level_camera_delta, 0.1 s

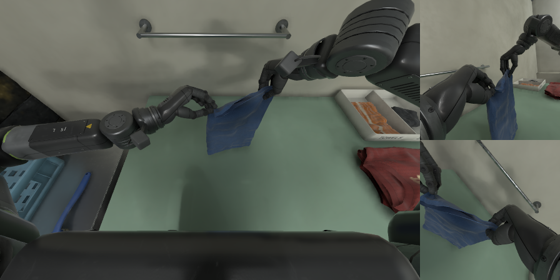R 163 272 335, -3 100 9, -33 -10 94, 0, tips 15 46 121, 20 58 125, 4 55 125, -13 51 122, -28 53 109. L 1 282 288, 83 53 18, -31 70 -64, 0, tips 16 -47 122, 21 -59 126, 4 -53 124, -13 -51 121, -27 -53 110. Base. Head 0 54. Camera 573, 0 83 55, 100 0 0

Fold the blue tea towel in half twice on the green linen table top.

R499500487500509500500t504520490i500483493m500494497r500500500l500500500 L496501500501503502500t503479489i500517493m501506497r500499500l500499500 B500500500 E499500
